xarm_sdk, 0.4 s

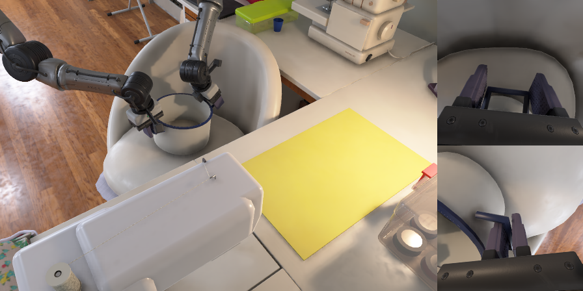R 495 103 664, -2 8 -100, 18 -98 -8, 10. L 445 375 638, -8 44 -89, 98 18 0, 63. Base. Camera 1262 -149 1397, -58 39 -72, 56 83 0
right.set_servo_cartesian([495.1, 103.5, 663.8, -175.4, 0.1, 10.3])
right.set_gripper_position(87)
left.set_servo_cartesian([445.3, 375.3, 637.9, -179.8, -26.7, 100.1])
left.set_gripper_position(566)
base.move(0.0, 0.0, 0.0)

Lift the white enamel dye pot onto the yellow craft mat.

right.set_servo_cartesian([492.3, 104.5, 706.0, -174.8, 0.1, 7.8])
right.set_gripper_position(3)
left.set_servo_cartesian([455.5, 378.8, 681.9, -180.2, -27.3, 97.4])
left.set_gripper_position(477)
base.move(-0.3, 0.0, 0.0)
